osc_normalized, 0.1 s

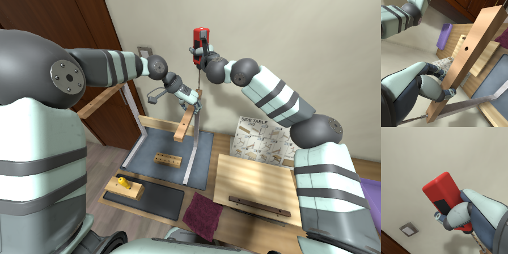R 684 51 657, 58 81 -10, 81 -58 3, 6, tips 17 28 100, 17 50 102, 3 43 101, -10 50 101. L 532 46 483, 28 -6 -96, 20 98 0, 26, tips 13 -21 104, 20 -59 106, 6 -59 105, -8 -36 48. Base. Head 6 48. Camera 134 8 822, 67 6 -74, 10 -100 0

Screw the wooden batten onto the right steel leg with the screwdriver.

[0.000, 0.000, 0.000, 0.000, 0.000, 0.000, 1.00, 0.000, 0.000, 0.000, 0.000, 0.000, 0.000, 0.000, 0.000, 0.000, 0.000, 0.000, 0.000, 0.000, 0.000, 0.000, 0.000, 0.000, 0.000, 0.74, 0.000, -0.013, -0.004, 0.000, 0.006, 0.000, 0.000, 0.006, 0.000, 0.000, 0.000, 0.000, 0.000, 0.000, 0.000, 0.000, 0.000]
